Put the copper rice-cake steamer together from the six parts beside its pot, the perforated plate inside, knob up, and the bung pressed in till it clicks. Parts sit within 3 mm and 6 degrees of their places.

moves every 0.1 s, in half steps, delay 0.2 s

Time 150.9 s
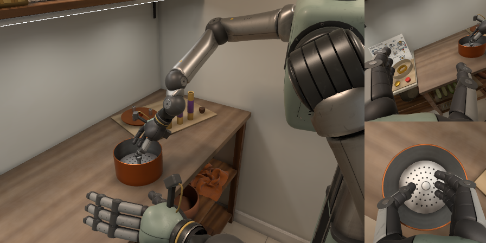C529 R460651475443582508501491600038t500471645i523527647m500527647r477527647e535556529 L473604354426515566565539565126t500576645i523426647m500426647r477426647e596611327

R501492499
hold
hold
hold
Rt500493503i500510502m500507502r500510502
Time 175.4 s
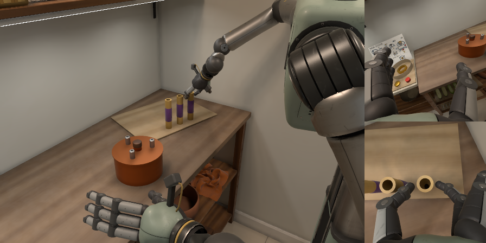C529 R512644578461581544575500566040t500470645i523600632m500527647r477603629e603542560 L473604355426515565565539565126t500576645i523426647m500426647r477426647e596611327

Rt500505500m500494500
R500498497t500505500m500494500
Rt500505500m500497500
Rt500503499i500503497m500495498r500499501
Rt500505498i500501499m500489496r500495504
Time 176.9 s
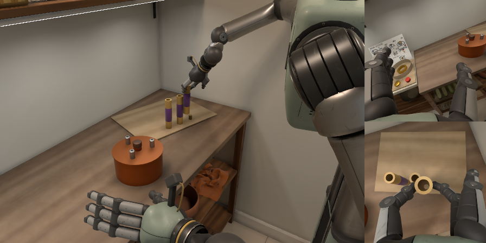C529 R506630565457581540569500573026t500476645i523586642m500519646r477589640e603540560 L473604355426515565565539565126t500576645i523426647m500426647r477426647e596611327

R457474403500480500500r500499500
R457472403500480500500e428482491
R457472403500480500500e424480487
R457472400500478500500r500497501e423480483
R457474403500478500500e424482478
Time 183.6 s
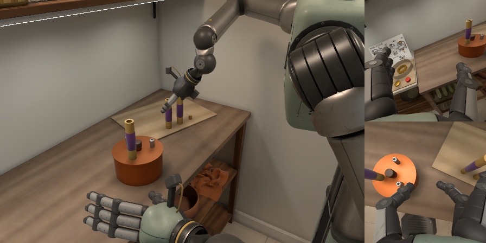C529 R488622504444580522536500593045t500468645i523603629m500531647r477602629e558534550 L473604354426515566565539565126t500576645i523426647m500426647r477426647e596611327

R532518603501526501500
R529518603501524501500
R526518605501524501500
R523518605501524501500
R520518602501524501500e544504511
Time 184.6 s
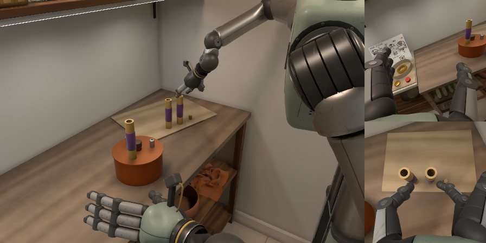C529 R502633559457578546573500569045t500468645i523603629m500531647r477602629e592540560 L473604355426515566565539565126t500576645i523426647m500426647r477426647e596611327

hold
hold
hold
hold
R499498496
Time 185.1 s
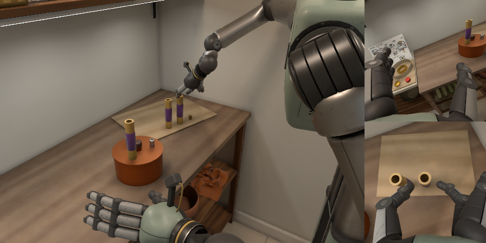C529 R502635563458578547574500567045t500468645i523603629m500531647r477602629e592541560 L473604355426515566565539565126t500576645i523426647m500426647r477426647e596611327

hold
hold
hold
R498512504500502500500
R494526508
R491530511
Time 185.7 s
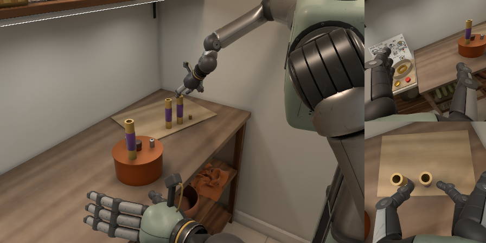C529 R502635563458578547574500567045t500468645i523603629m500531647r477602629e591541560 L473604355426515566565539565126t500576645i523426647m500426647r477426647e596611327

R491528511t500502500m500498500
R493526510t500505500m500495500
R494520508
R497510503t500505500m500495500
R501502499t500505500m500495500
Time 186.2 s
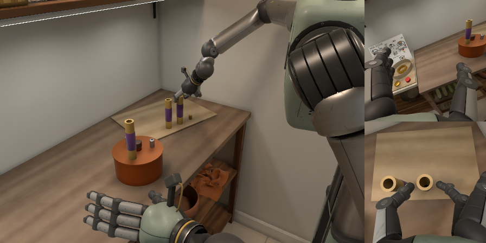C529 R499643566458578547575500566042t500469645i523603629m500529647r477602629e587543559 L473604355426515565565539565126t500576645i523426647m500426647r477426647e596611327

Rt500505500m500495500
Rt500505500m500495500
Rt500505500m500495500
Rt500501500m500498500
Rt500504499i500499501m500493498r500498502
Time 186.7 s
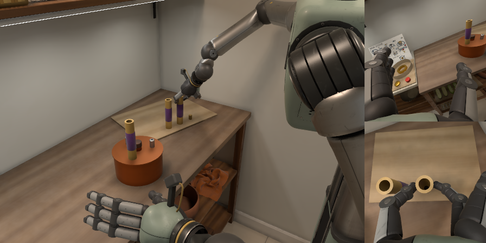C529 R499645567458578547575500566029t500476645i523603629m500522647r477602629e587544559 L473604355426515566565539565126t500576645i523426647m500426647r477426647e596611327

Rt500507498i500495504m500488496r500495504
R501494499i500492506r500494505
R501474499t500509497i500493506m500488496r500494505
R500452494i500494505r500494505
R493440476501496499500i500493505r500493505e499478499
R486438453501490499500r500493504e487474495
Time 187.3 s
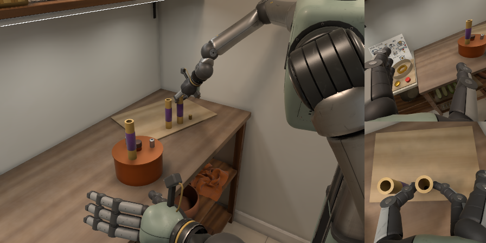C529 R499643567458578547575500566026t500477645i523596635m500520646r477597634e588543559 L473604355426515565565539565126t500576645i523426647m500426647r477426647e596611327

R476450429500484500500r500493504
R471466412500482500500i500495503r500493504
R470472405500480500500i500494503r500493504
R468472403500478500500
R467472407500480500500i500495502r500494503e438484484
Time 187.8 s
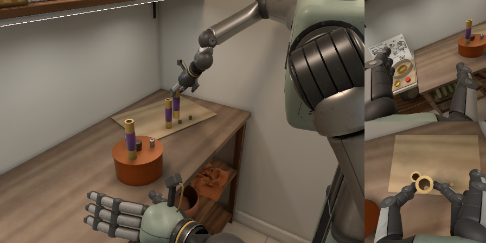C529 R494630552454578543568500574026t500477645i523589640m500521646r477587640e584538559 L473604355426515565565539565126t500576645i523426647m500426647r477426647e596611327

R462470409500480500500i500495502r500494503e433478479
R458470410500478500500i500495502
R454470411500478500500
R452472415500478500500
R445472417500478500500
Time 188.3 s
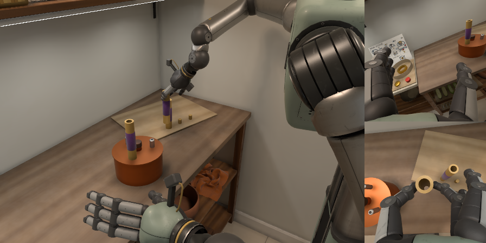C529 R483622527446577533552499586026t500477645i523580644m500521646r477579644e568534554 L473603354426515565565539565126t500576645i523426647m500426647r477426647e596611327

R442472419500480500500
R440470422499480501500
R437470425499478501500e447482462
R437472428500478500500
R438472429500480500500
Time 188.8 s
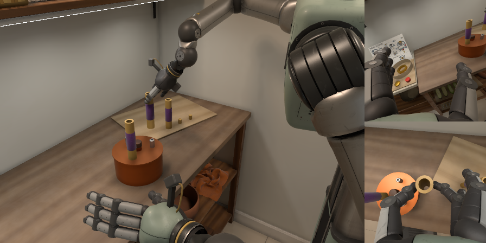C529 R468615505441578522534499594026t500477645i523578645m500521646r477578645e551531545 L473604354426515565565539565126t500576645i523426647m500426647r477426647e596611327

R439476434499480501500
R454492449499484501500
R472506468500490500500
R489506486
hold
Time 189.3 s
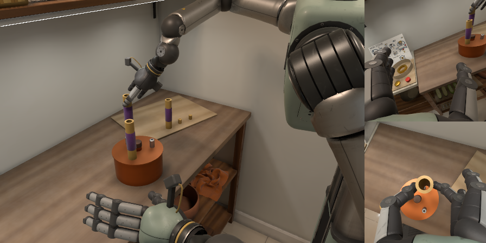C529 R451610486438578511516499599026t500477645i523578645m500521646r477578645e539528535 L473604354426515565565539565126t500576645i523426647m500426647r477426647e596611327

hold
hold
hold
R503500500
hold
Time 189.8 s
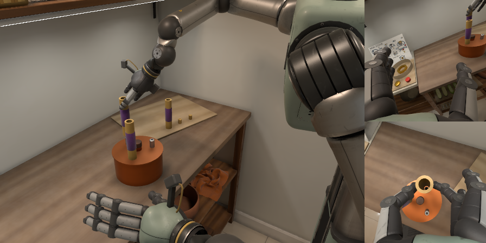C529 R449610484438578510515499599026t500477645i523578645m500521646r477578645e537529533 L473604354426515566565539565126t500576645i523426647m500426647r477426647e596611327

hold
R503498503
R504498504
hold
hold
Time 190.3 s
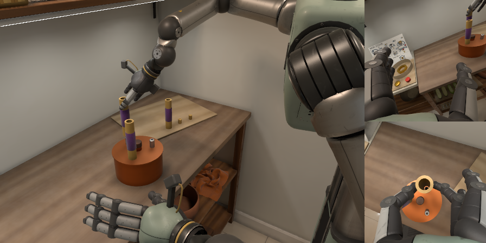C529 R449611484438578510515499599026t500477645i523578645m500521646r477578645e537529533 L473604354426515566565539565126t500576645i523426647m500426647r477426647e596611327

hold
R501504499
R503512497
R504516499
R503516500
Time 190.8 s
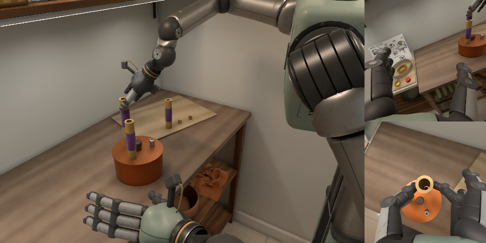C529 R449612485438578510515499599026t500477645i523578645m500521646r477578645e538529533 L473604354426515566565539565126t500576645i523426647m500426647r477426647e596611327

R503522500
R503530500
R503532500
R503530500
R503518500
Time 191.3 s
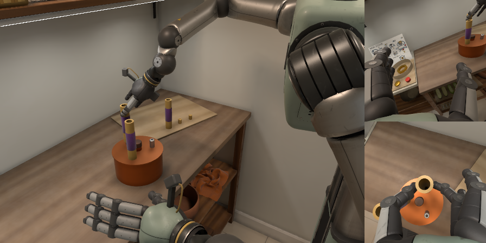C529 R449619484438578510515499599026t500477645i523578645m500521646r477578645e537533533 L473604354426515566565539565126t500576645i523426647m500426647r477426647e596611327

hold
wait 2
Rt500506498m500491497
Rt500502499m500497499
Rt500499500m500501500
hold
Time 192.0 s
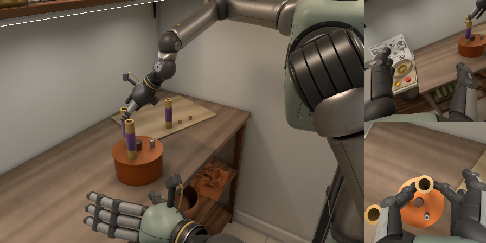C529 R449622484438578510515499599026t500477645i523578645m500521646r477578645e536535533 L473604354426515566565539565126t500576645i523426647m500426647r477426647e596611327

R504498502t500499500
Rt500499500m500501500
R501496501t500497500m500503500
Rt500492500i500508496m500508500r500508496
R503496500i500513493r500516491
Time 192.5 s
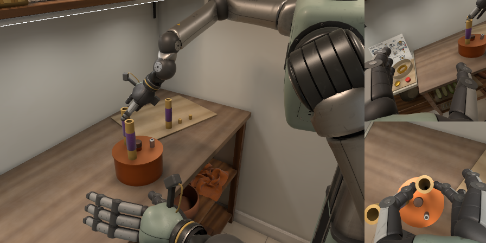C529 R450622485438578510515499599030t500475645i523578645m500523646r477578645e536536533 L473604354426515566565539565126t500576645i523426647m500426647r477426647e596611327

R514482497i500518490r500517491
R528464501i500516490r500516490
R542450521500504500500i500511492r500511492
R550444546500512500500i500506494r500507494
R551462570499516501500e549474539
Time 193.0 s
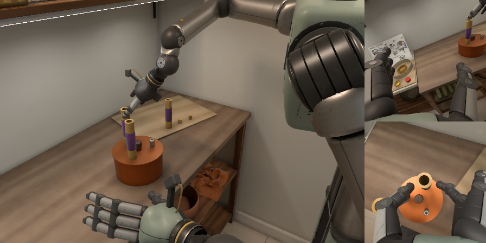C529 R453617485438578510515499599044t500468645i523597634m500530647r477597634e538533534 L473604354426515566565539565126t500576645i523426647m500426647r477426647e596611327

R550492587500520500500i500504496r500503497
R550518593500520500500i500504496r500503497
R549530592500520500500i500506494
R549536589500520500500i500504496r500504496
R548536585500520500500
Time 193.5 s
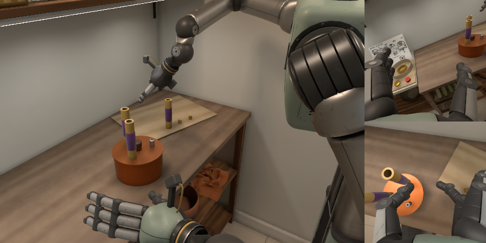C529 R466613506440577520531500595045t500468645i523598633m500530647r477600632e552529545 L473604354426515566565539565126t500576645i523426647m500426647r477426647e596611327

R548538587500520500500e556516530
R546536586500520500500
R548536587501520501500i500506494
R548538587501520501500
R545536584500520500500
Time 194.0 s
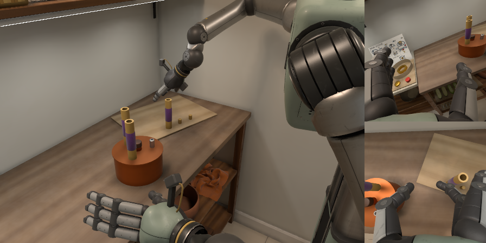C529 R479623530444577530548500588045t500468645i523598633m500530647r477600632e568535554 L473604354426515566565539565126t500576645i523426647m500426647r477426647e596611327

R545538582500518500500i500504496
R532536566500514500500
R517530544500508500500
R507518524501504499500
R503506506
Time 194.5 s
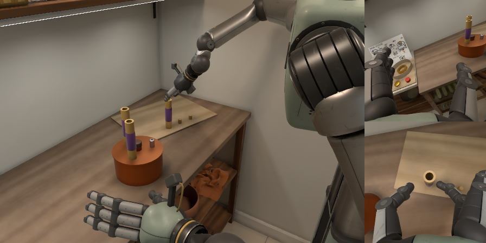C529 R489634551450577538561500579045t500468645i523599633m500530647r477600632e582540558 L474603355426515566565539565126t500576645i523426647m500426647r477426647e596611327

Ri500504496
hold
R501498499
hold
R500504500i500504496
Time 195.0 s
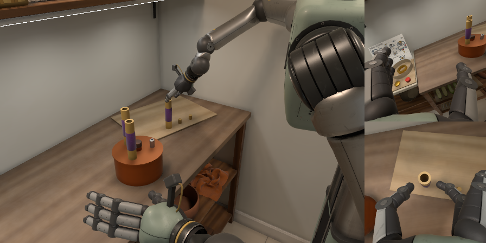C529 R489636553451577539562500579045t500468645i523598633m500530647r477600632e583541559 L473604354426515566565539565126t500576645i523426647m500426647r477426647e596611327

R494516503499502501500
R489526505
R488528508e478504494
R488526508t500503500i500505496m500497500r500503498e476502492
R490522507t500505500m500495500e482506495
R494516503e490510498
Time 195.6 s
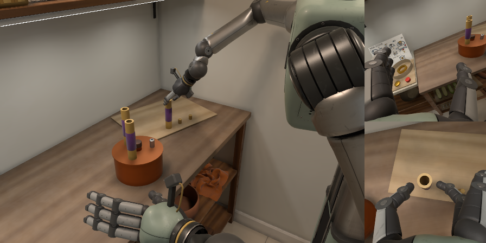C529 R487641554451578539563500578045t500468645i523598633m500530647r477600632e580543558 L473604355426515565565539565126t500576645i523426647m500426647r477426647e596611327

R499508501t500505500m500495500
Rt500505500m500495500
Rt500505500m500495500
Rt500505500m500495500
Rt500505500m500495500
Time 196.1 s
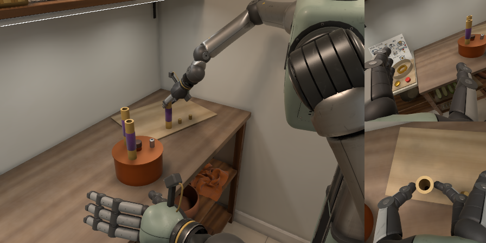C529 R485645556450577539563500578033t500473645i523602630m500524646r477602629e577544557 L473604355426515565565539565126t500576645i523426647m500426647r477426647e596611327

Rt500501500m500499500
Rt500503499i500500499m500494498r500498501
Rt500506498i500497503m500489496r500494505
Rt500507498i500493506m500488496r500494505
Rt500508497i500493506m500488496r500494505
Ri500493506r500494505
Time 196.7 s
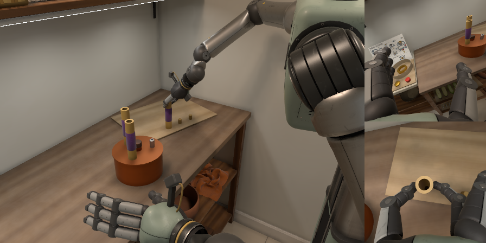C529 R485645556450577539563500578026t500477645i523600632m500521646r477600631e577544557 L473604355426515566565539565126t500576645i523426647m500426647r477426647e596611327

Ri500494504m500489497r500493505
R500496497i500496503r500493504
Rt500507498i500498502r500493504
Rr500493504
R501496499m500488496r500493504
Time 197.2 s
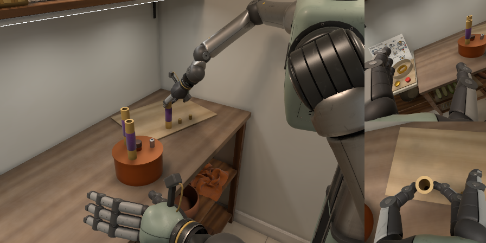C529 R485645556450577539563500578025t500477644i523589640m500520646r477591638e577544557 L473604355426515566565539565126t500576645i523426647m500426647r477426647e596611327

R501478499i500499501r500493504
R503454497i500497501r500493504
R499438479500496500500
R495434452500490500500
R490444426500486500500i500496502
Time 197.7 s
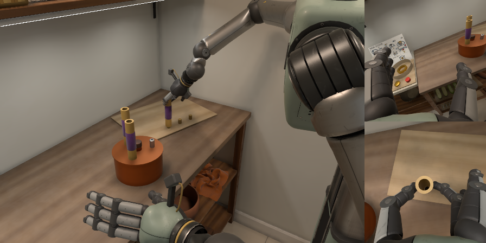C529 R485640556450577539563500578025t500477644i523588641m500520646r477581644e579542558 L473604355426515566565539565126t500576645i523426647m500426647r477426647e596611327

R487456408500482500500i500494503
R485464401501480499500
R485464398500478500500e452478488
R487466399500478500500i500497501
R487464399500478500500
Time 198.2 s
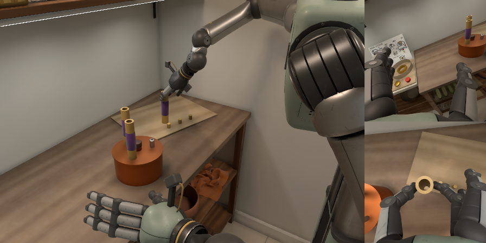C529 R482627536446577532551500586025t500477644i523581644m500520646r477578645e574538556 L473604354426515565565539565126t500576645i523426647m500426647r477426647e596611327

R487464399500478500500
R485464398500480500500
R485466401500480500500
R487464399500478500500e440476463
R487464402500478500500e443472461
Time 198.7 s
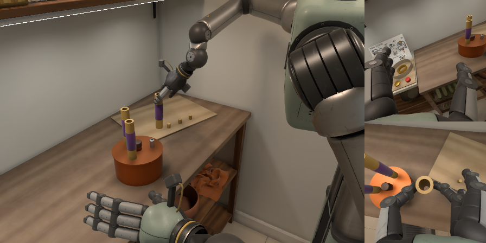C529 R478618511440577522535500594025t500477644i523578645m500520646r477578645e560532550 L473604354426515565565539565126t500576645i523426647m500426647r477426647e596611327

R488466404500480500500e442476456
R490482423500484500500e454488464
R494502448497488500500e472498477
R498506474e486502488
Re494506497
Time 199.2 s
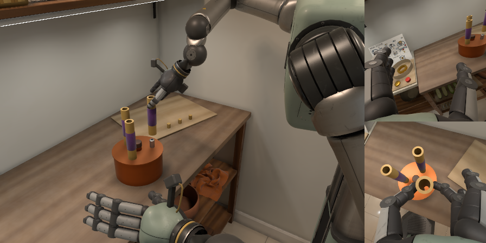C529 R474610483437577510515499599025t500477644i523578645m500520646r477578645e545527540 L473604354426515566565539565126t500576645i523426647m500426647r477426647e596611327

hold
hold
hold
hold
hold
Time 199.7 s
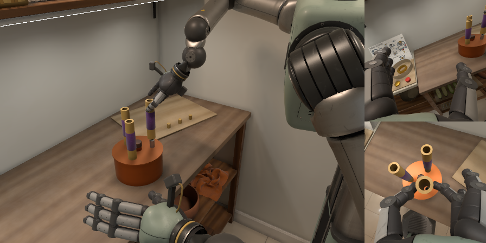C529 R473611479437577508512500599025t500477644i523578645m500520646r477578645e543527538 L473604354426515566565539565126t500576645i523426647m500426647r477426647e596611327

hold
hold
R504500502
hold
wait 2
R501504501503500500500
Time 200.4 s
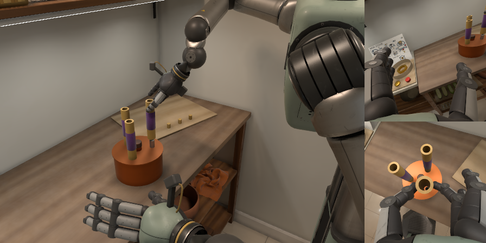C529 R473611479437577507512501599025t500477644i523578645m500520646r477578645e544527539 L473604354426515566565539565126t500576645i523426647m500426647r477426647e596611327

R501510501504500499500
R503514500
R503516500
R503524500
R503528500
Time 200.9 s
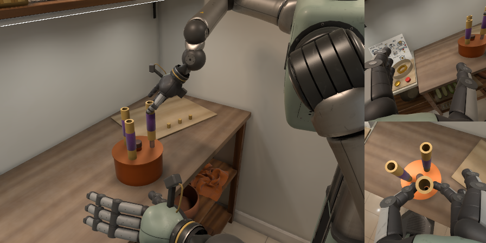C529 R473613480438578509512499599025t500477644i523578645m500520646r477578645e542528538 L473604354426515566565539565126t500576645i523426647m500426647r477426647e596611327

R503532500
R501530501
R503518500
hold
hold
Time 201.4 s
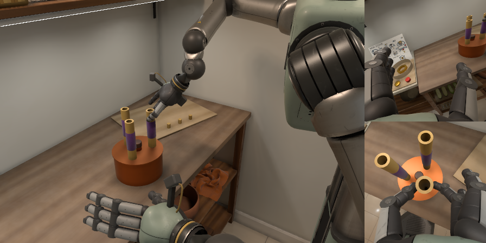C529 R473621480438578509512499599025t500477644i523578645m500520646r477578645e542533538 L473604354426515566565539565126t500576645i523426647m500426647r477426647e596611327

hold
Rt500505499m500491498
R501498501t500502499m500497499
Rt500499500m500501500
hold
Rt500499500m500501500
Rt500499500
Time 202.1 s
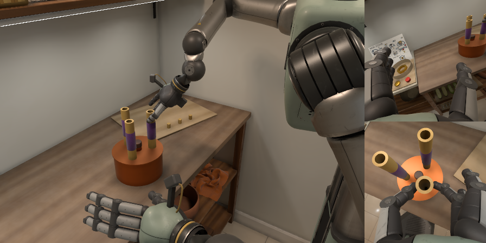C529 R473621480438578509512499599027t500477645i523578645m500521647r477578645e542534538 L473604354426515566565539565126t500576645i523426647m500426647r477426647e596611327

R503498500t500497500m500503500
Rt500492500i500508496m500507500r500508496
Rt500492500i500514492m500508500r500514492
Rt500494500i500514492r500514492
Ri500513492r500513491
Ri500510493r500512491
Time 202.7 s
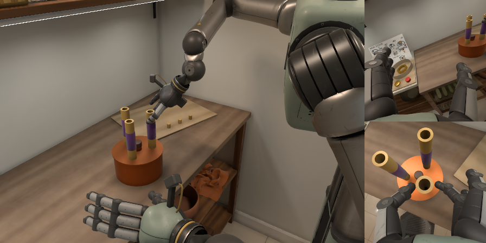C529 R473622480438578509512499599041t500470645i523586640m500528647r477587641e542534538 L473604354426515566565539565126t500576645i523426647m500426647r477426647e596611327

Ri500508494r500510492
R503498500i500507494
R513482499i500505496
R528462495
R547452474r500501499
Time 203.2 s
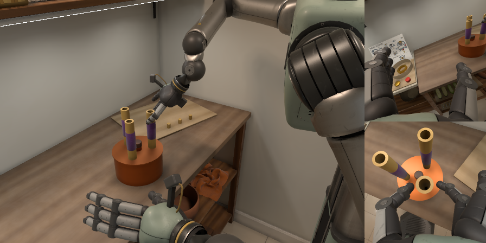C529 R473621480438578509512499599045t500468645i523600631m500531647r477601630e542534538 L473604354426515566565539565126t500576645i523426647m500426647r477426647e596611327

R565452449e464448457
R569458431e441416418
R567466422e433392384
R558476433501500499500e448396376
R545484452e470420396
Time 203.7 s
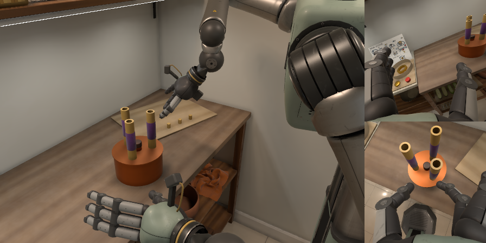C529 R488610468437577508512499599045t500468645i523602629m500531647r477602629e536521529 L473603355426515565565539565126t500576645i523426647m500426647r477426647e596611327

R527490474e486454436
hold
hold
R503500503
hold
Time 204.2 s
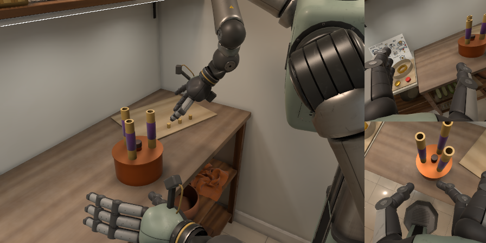C529 R495607459437577509512498599045t500468645i523602629m500531647r477602629e528504507 L473604354426515566565539565126t500576645i523426647m500426647r477426647e596611327

hold
hold
hold
hold
hold
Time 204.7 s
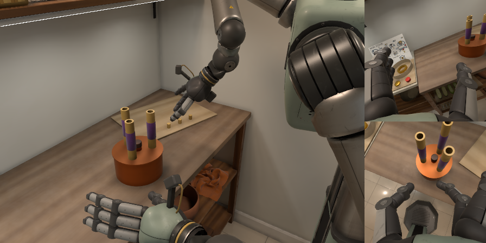C529 R495607459437578509512499599045t500468645i523602629m500531647r477602629e528504507 L473604354426515566565539565126t500576645i523426647m500426647r477426647e596611327

hold
hold
hold
hold
hold
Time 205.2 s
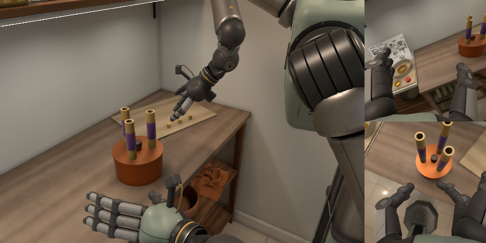C529 R495607459438578509512499599045t500468645i523602629m500531647r477602629e528504507 L473604354426515566565539565126t500576645i523426647m500426647r477426647e596611327

hold
hold
hold
hold
hold
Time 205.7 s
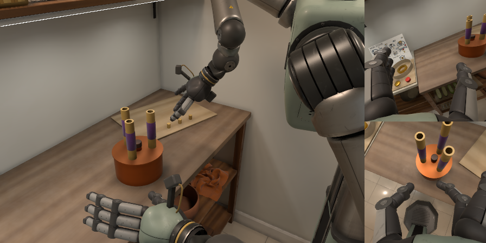C529 R495607459437578509512499599045t500468645i523602629m500531647r477602629e528504507 L473604354426515566565539565126t500576645i523426647m500426647r477426647e596611327

done
